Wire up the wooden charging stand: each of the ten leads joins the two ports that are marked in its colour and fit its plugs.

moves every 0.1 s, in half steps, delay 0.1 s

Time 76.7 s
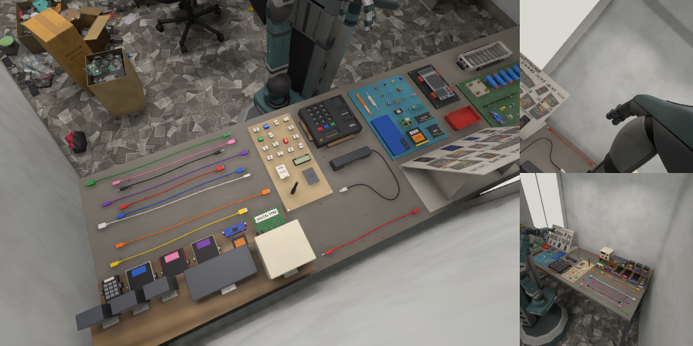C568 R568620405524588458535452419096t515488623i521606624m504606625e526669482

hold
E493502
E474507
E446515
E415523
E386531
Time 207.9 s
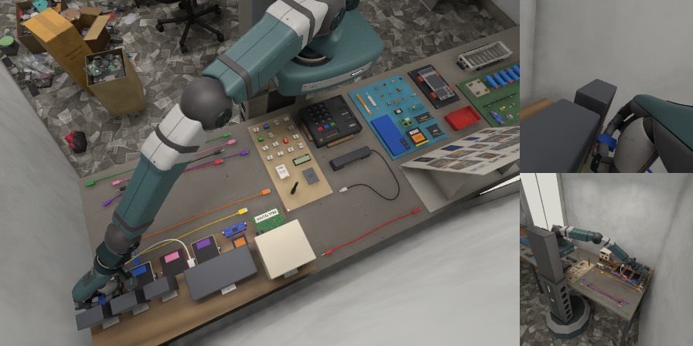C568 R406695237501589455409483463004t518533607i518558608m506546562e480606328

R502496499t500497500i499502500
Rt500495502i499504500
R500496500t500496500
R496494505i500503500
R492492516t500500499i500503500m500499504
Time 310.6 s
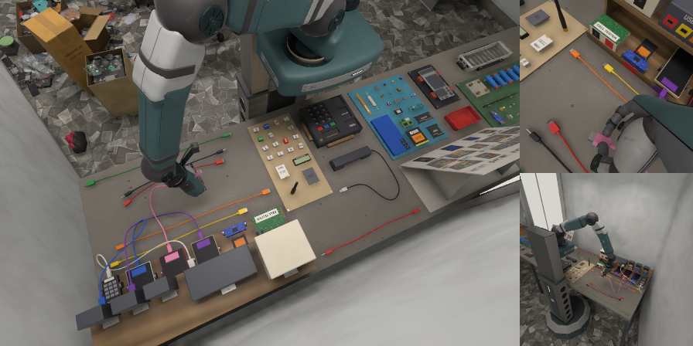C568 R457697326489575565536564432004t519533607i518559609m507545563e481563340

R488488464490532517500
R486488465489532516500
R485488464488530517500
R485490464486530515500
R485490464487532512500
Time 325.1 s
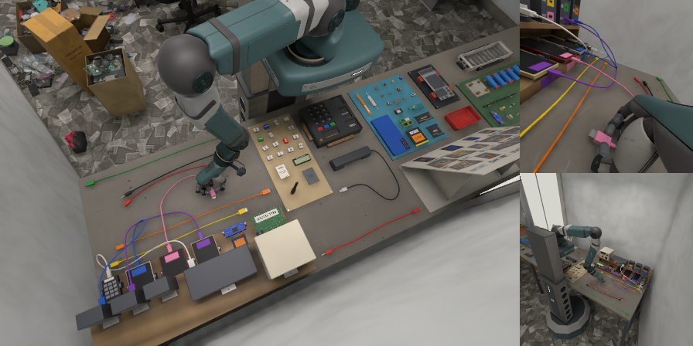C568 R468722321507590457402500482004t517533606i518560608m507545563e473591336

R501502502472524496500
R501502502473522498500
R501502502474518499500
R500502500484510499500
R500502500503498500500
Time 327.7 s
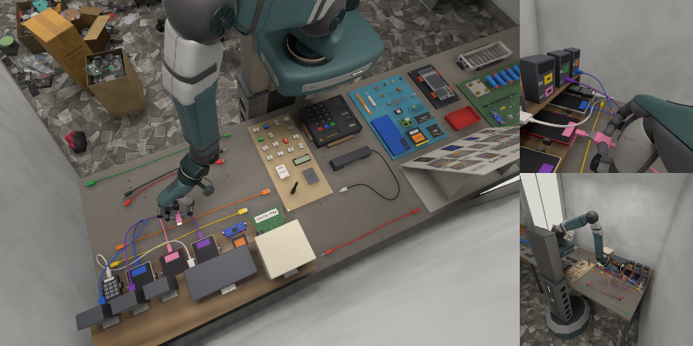C568 R447691288507588453403496476004t519533607i519559609m507545563e485562337

R456488415502492503500
R466500411501490502500
R478510411500490503500
R490516417500488503500
R503518430500490503500
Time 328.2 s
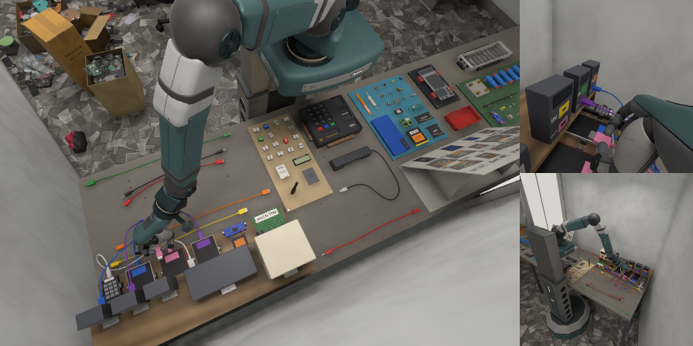C568 R439691264510589455406494467004t519533607i519559609m507545563e486570331

R509516446498492501500
R507510470
R503502490500498500500
hold
hold
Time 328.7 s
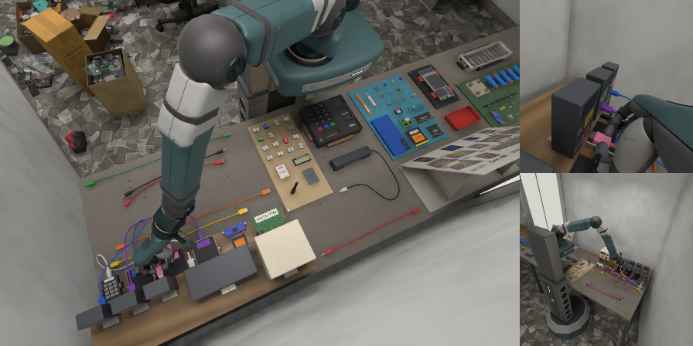C568 R440693257511589455407493464004t519533607i519559609m507545563e487574328

hold
hold
hold
R499502498503500498500
R499504496508500494500
R499506496508500494500
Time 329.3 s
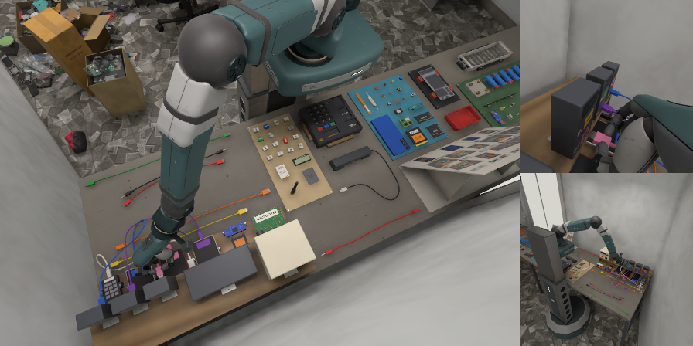C568 R440694256513590457407496463004t519533607i519559609m507545563e487574328

R500504497505500496500
R502502499503500498500
hold
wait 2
R500498497
R501498494
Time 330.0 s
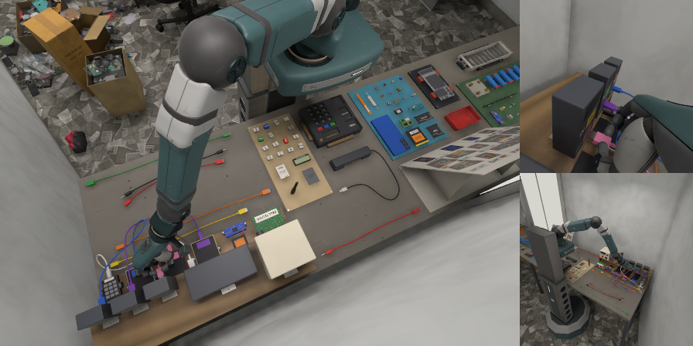C568 R440695256515590460407499463004t519533607i519559609m507545563e488574327

R501500494
R501500494500500500500
R502500493
R502500493
R502500493500500500500
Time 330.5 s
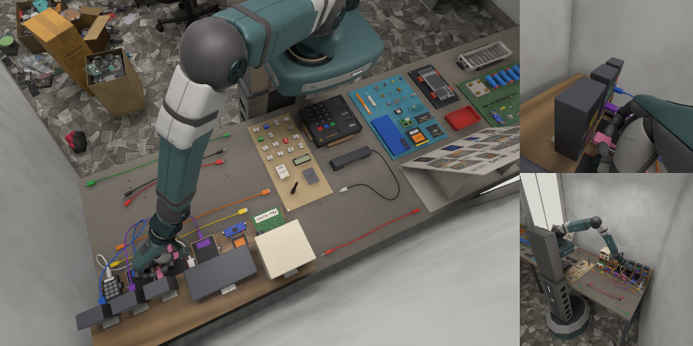C568 R440695255516590460407500463004t518533607i518559609m507545563e488575327

R502500493
hold
R504498495t502522486i505477482m500501500
hold
R502500496500500500500
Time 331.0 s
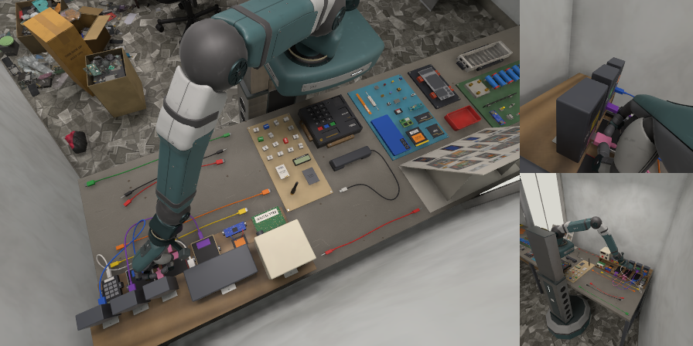C568 R441694254516590459407500463004t516533607i518559609m507545563e488575327

hold
hold
hold
hold
hold
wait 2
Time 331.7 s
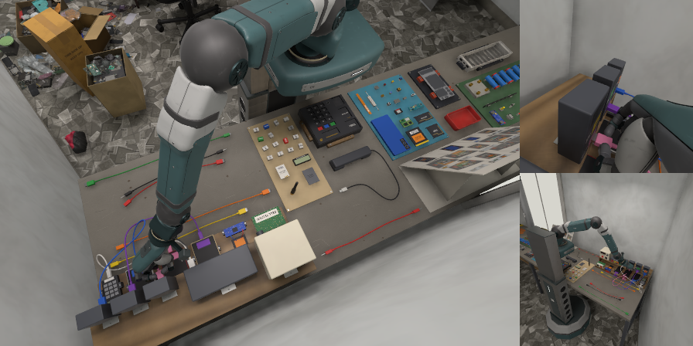C568 R441694254516590459407500463004t515533607i518559609m507545563e488575327

hold
R504500499
R506500498
hold
R506502495
R508502494
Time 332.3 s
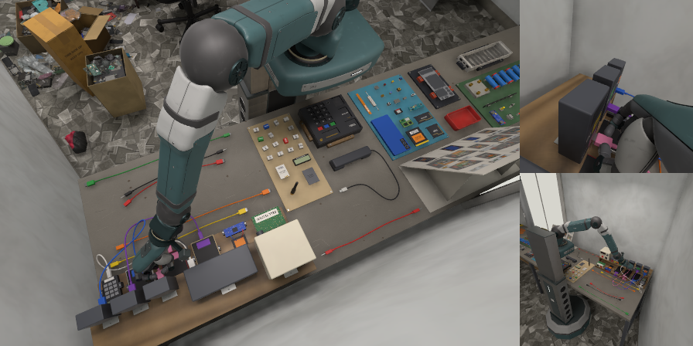C568 R441694253516590459407500463004t515533607i518559609m507545563e488575327

Rt505522487
R506500495
hold
hold
R508498497
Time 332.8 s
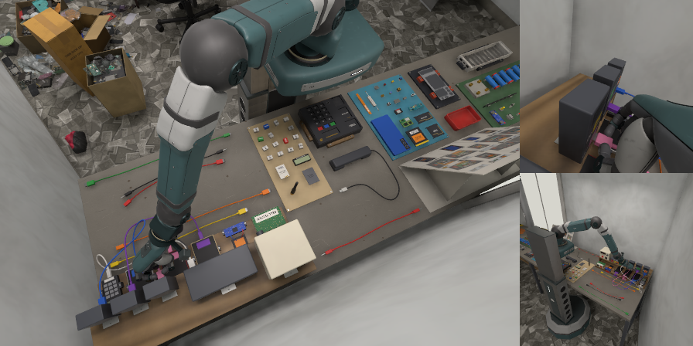C568 R441694253516590459407500463004t515533607i518559609m507545563e488575327

hold
hold
R506498495
R508498494500498500500
R508498491
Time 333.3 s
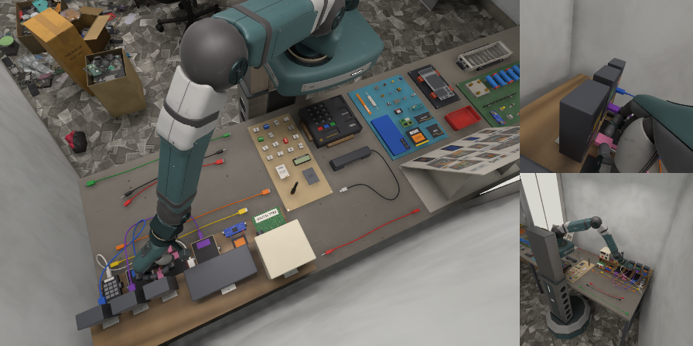C568 R442694253516590459407500463004t516533607i518559609m507545563e488575326

hold
hold
R505502496500500500500
hold
hold
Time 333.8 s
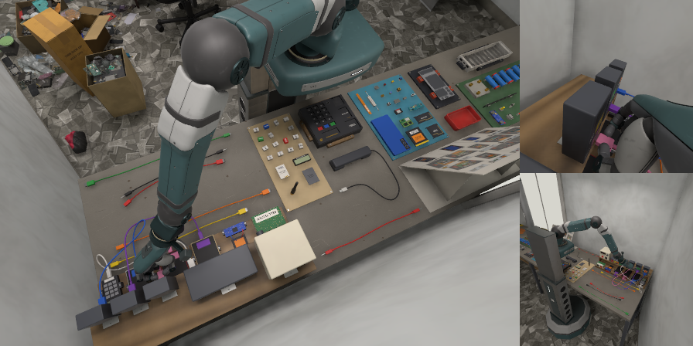C568 R442694253517590459407500463004t516533607i518559609m507545563e489575326

hold
hold
hold
R500502497t504518489i504481486
R499504498t502507497i502492496
Rt500499500i500501500
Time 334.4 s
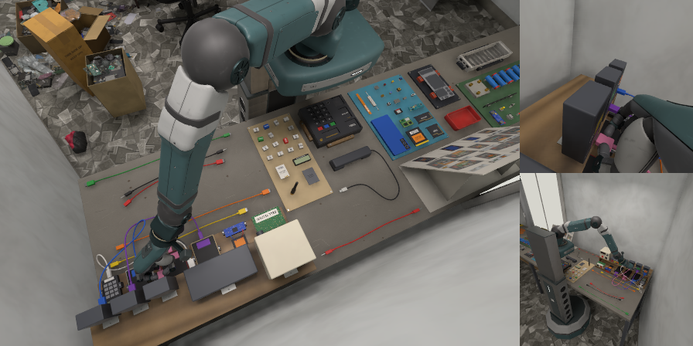C568 R442694253516590459407500463005t516533607i519559609m507545563e488575326

R499502498t500497500i499503500
R500498500t500494502i499505500
R500492503t500495500i499504500
R495492514501500502500t500498500i499504500m500499502
R490496523t501501499i500502499m500499505
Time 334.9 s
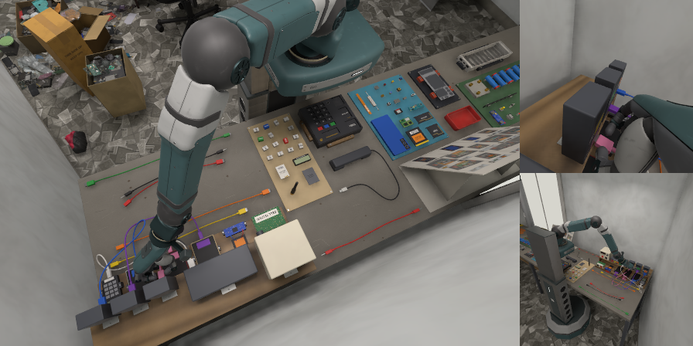C568 R441693254516590459407500463013t516527607i518564609m507545563e488574327

R490504523501502502500t501502499i500501499m500500506
R492510519i500500499m500500506
R494508512501500502500m499500506
Rm499499505
hold
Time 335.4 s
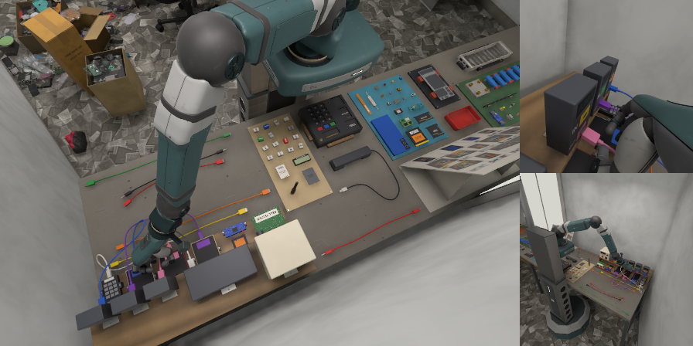C568 R439694258514591460407499464011t517529606i517565608m506544572e487574328

hold
R504500502t501505500i501495500m500500501
R507502502
R507500502t500504500i500495500
Rt500502500i500495500
R500500500i501495500
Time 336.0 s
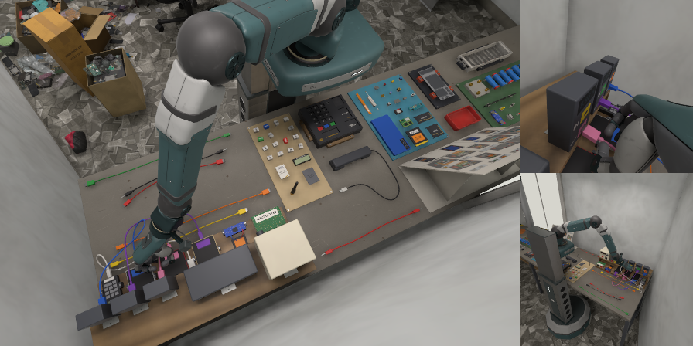C568 R440694259515591460407499464004t518534606i518561608m506544574e487573328

Rt500497500i501494500
Rt500496500i501494500
Ri500495499
Rt500503499i500498498
Rt501512495i501492494m500500498
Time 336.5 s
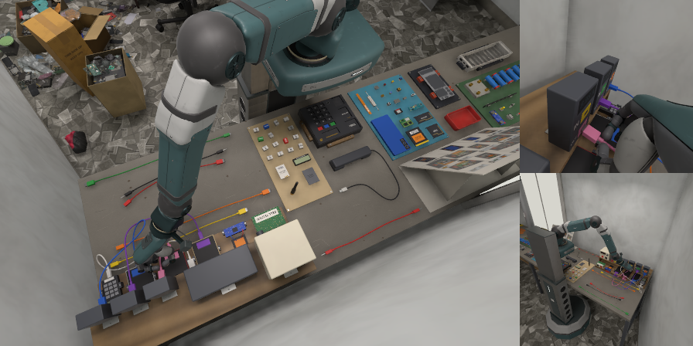C568 R440695259515591460407499464003t518531606i519553608m506544574e487573328

R496500495t500505500i500498500m500500501
R496500491t500503501m500500501
R497500490t500501502
R501500492500500500500t500503501
R504500489t500504500
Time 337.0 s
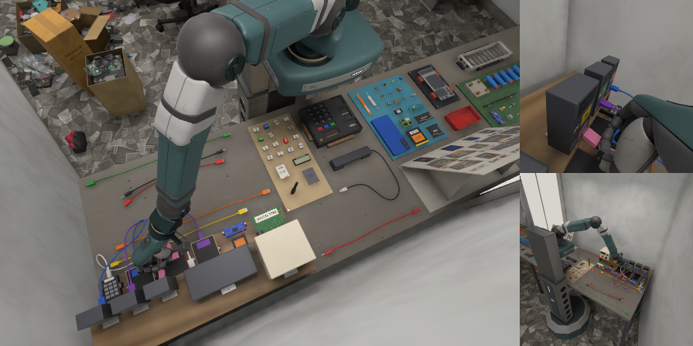C568 R439695258515590460407499464000t518538606i519551608m506543574e487574328

R505502486500500500500t500504500
R504502485t501504498i501496498m500500499
R507500482500498500500t502512492i503487492m500500497
Rt503518487i504482486
R498500501t503520485i504481485m500500497
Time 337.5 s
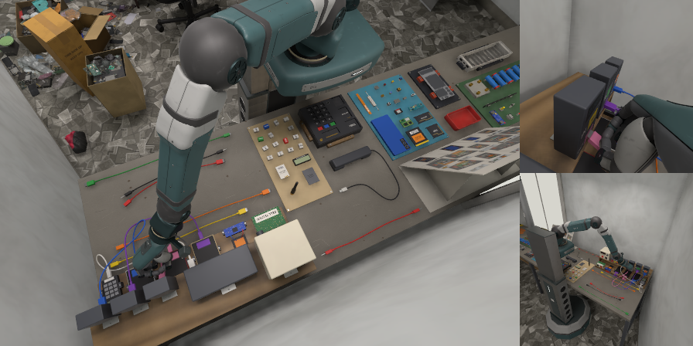C568 R441695255516590460407500463000t518541606i519550607m506543573e488575327

Rt504521484i505481484m500500497
Rm500500497
Rm500500497
Rm500500497
Rt503520485i504482485m500500497
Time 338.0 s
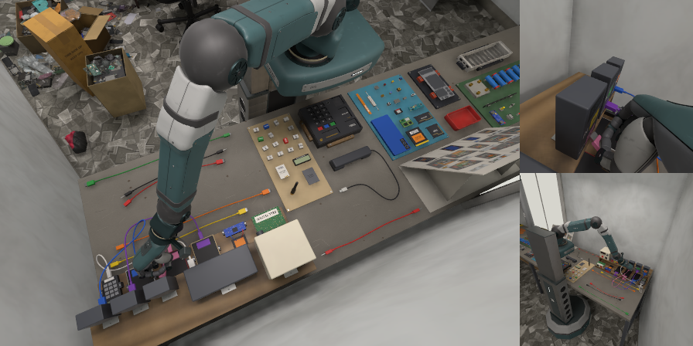C568 R441695255516590460407500463000t518541606i519550607m506544568e488575327

Rt503516488i504486489m500500497
Rt502513490i503488491
R502498499t501507494i501495495m500500501
R502496499t500496498i500507499m500501504
Rt500487500i499516501m500500505
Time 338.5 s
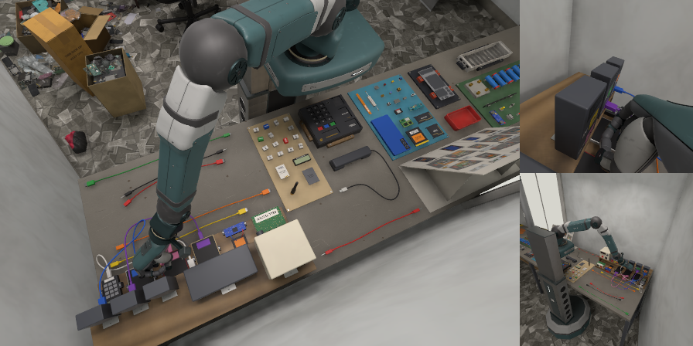C568 R441695255516590460407500463000t518541605i519551606m506544566e488575327

Rt499486502i498516502m500500503
R501496502t500489502m500500502
R500492503t500496501m500500505
R497492510i500501500
R493498518501502502500t500501500i500499500
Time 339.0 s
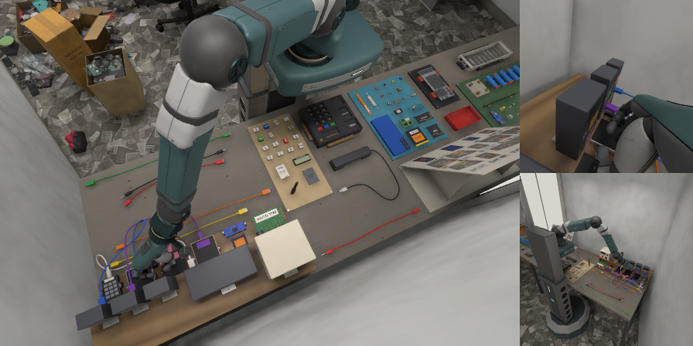C568 R441694255516590460407499463013t517527606i518567608m506544572e488573328

R492502519m500500501
R492506513
Rt500501500i500499500
R500502503
Ri500499500
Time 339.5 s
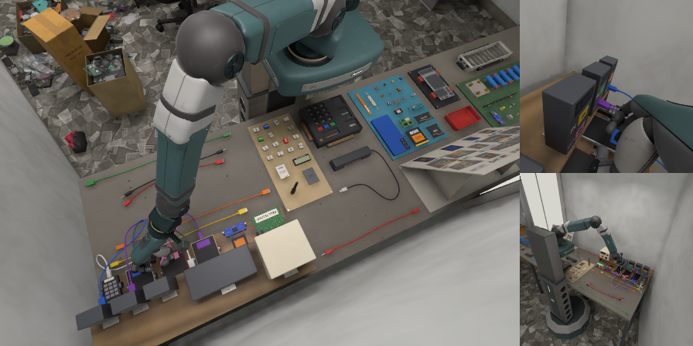C568 R439694259514591460407499464011t517528606i518566608m506544574e487573328

Rt500501500i500499500
R500500503
R494500519500502500500
R492500539500506500500
R488502551500508500500
R488504554500508500500
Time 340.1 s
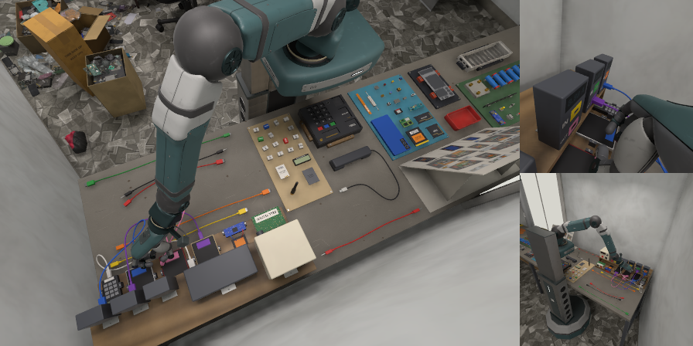C568 R438694264513591460406499466010t517529606i518565608m506544574e485571331

R489502548500508500500
R490500540500506500500
R494500522
hold
R498500501
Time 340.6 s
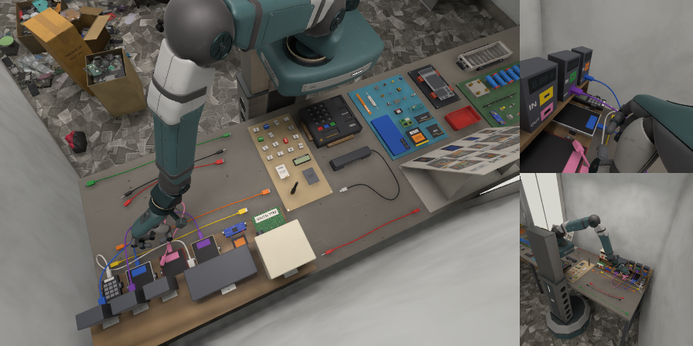C568 R435695274511591459404499471010t517529606i518565608m506544574e483569334

hold
hold
hold
R511520504493506498500t500499500i500501500
R520540507488510494500
R523548500489508496500
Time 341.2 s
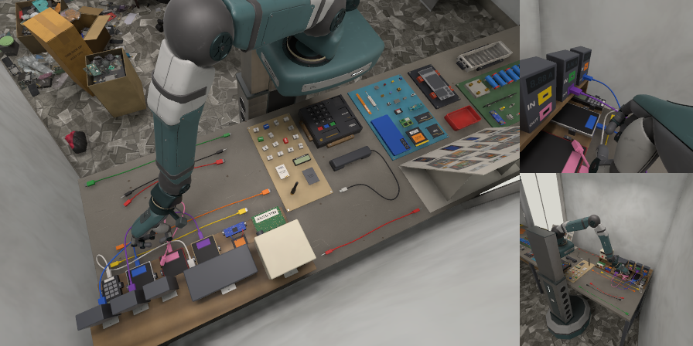C568 R437698275511589456403499474011t517529606i518565608m506544574e482573333

R520546493490504497500
R512538489
R504526489
R502512493
R500504497
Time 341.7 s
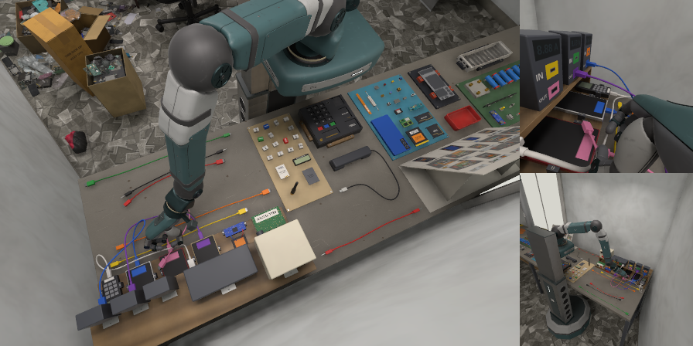C568 R440707272512586451403500477011t517528606i518566608m506544574e482581330

hold
hold
hold
hold
hold
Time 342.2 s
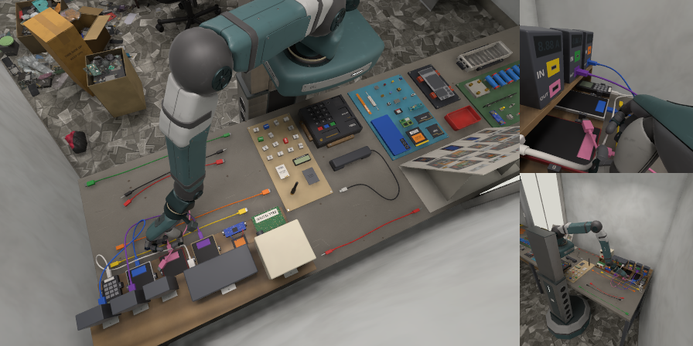C568 R440708272512586451403500477011t517528606i518566608m506544574e482581330

R500492500
R500484500
R500474500
R500470500
R500468503
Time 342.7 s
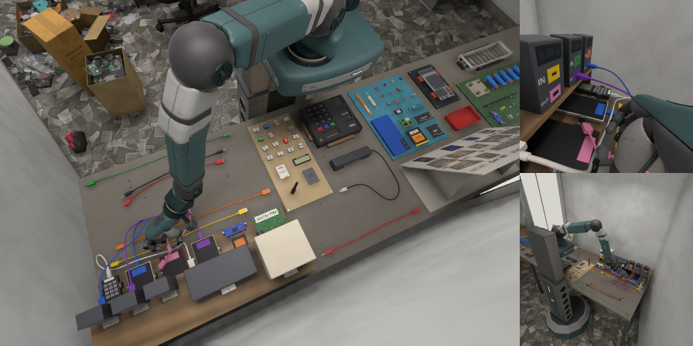C568 R440703272511586451403500477011t517528606i518566608m506544574e483577331

R501470504
R500472503
R500480503
R498490501
hold
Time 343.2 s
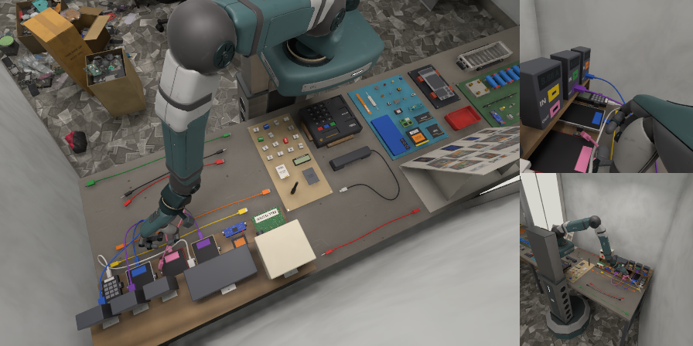C568 R440697273511587451403500477011t517528606i518566608m506544574e484571332

hold
hold
hold
hold
R491492522500504500500
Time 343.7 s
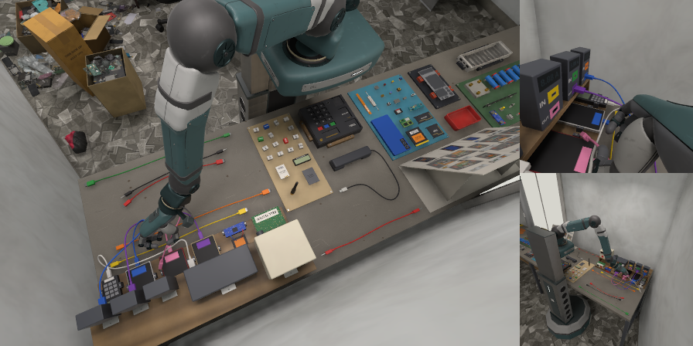C568 R440697273511587451403500477011t517528606i518566608m506544574e484571332

R481486542500508500500
R478484547500510500500
R480488543500508500500
R488492524500506500500
R494498509
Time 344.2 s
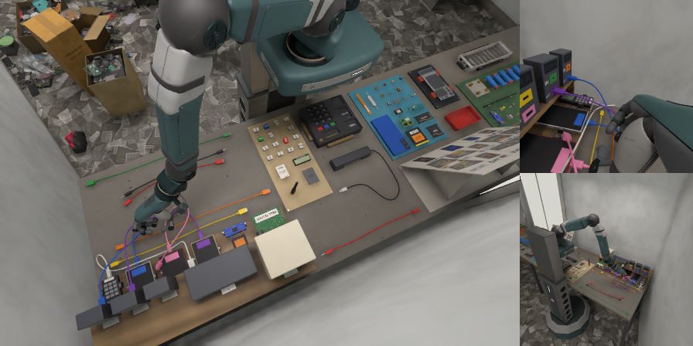C568 R435693283508586450401500484011t517528606i518566608m506544574e481567337

hold
R500500500
hold
R502500499502500499500t500498500i500502500
R510500497501502492500
R520500493502506486500
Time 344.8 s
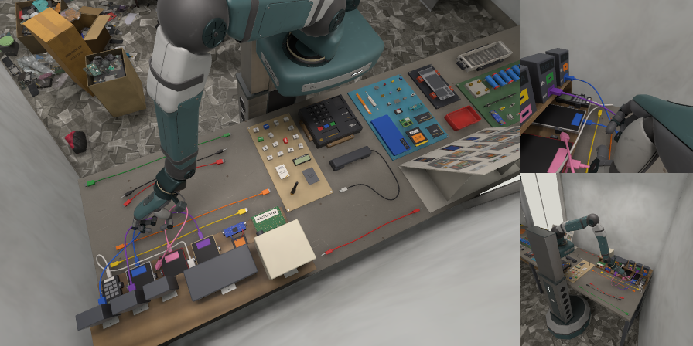C568 R435693283509587451401501484013t517528606i518567608m506544574e481566337

R529500488504508479500
R535500486506510475500
R535500486506510475500
R533502488506510478500
R528502491506508481500
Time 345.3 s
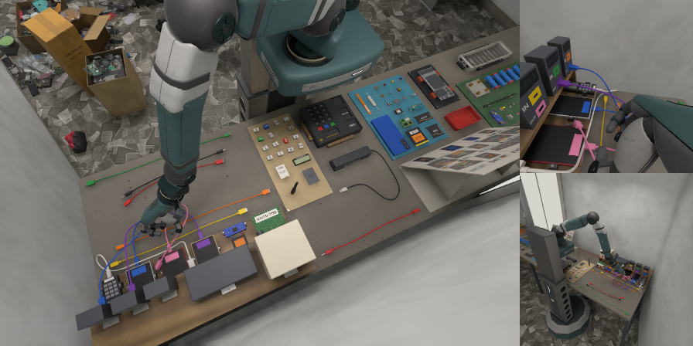C568 R444694280523585453403522493014t517527606i518568608m506544574e485563335

R524500492506506485500
R514498495504504492500
hold
hold
R500500500500500500500
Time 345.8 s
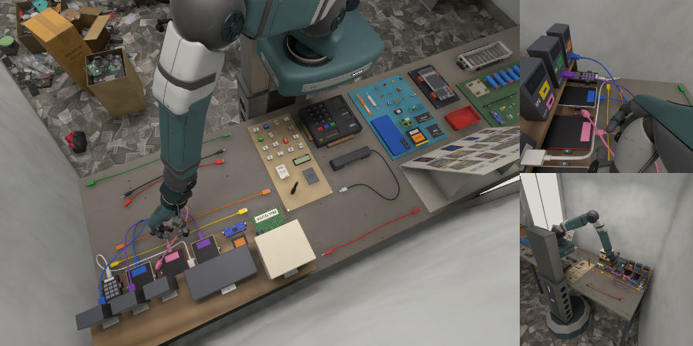C568 R448693279528584455405531498014t517527606i518568608m506544574e487562334

R500504500
R497518502
R494534505500502500500
R494542505
R495542504
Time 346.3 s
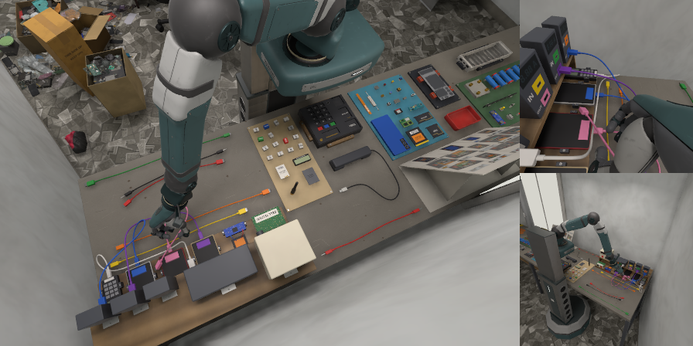C568 R447700279528584454405531498014t517527606i518568608m506544574e485567333

R496534501
R497524502
R498512501
hold
hold
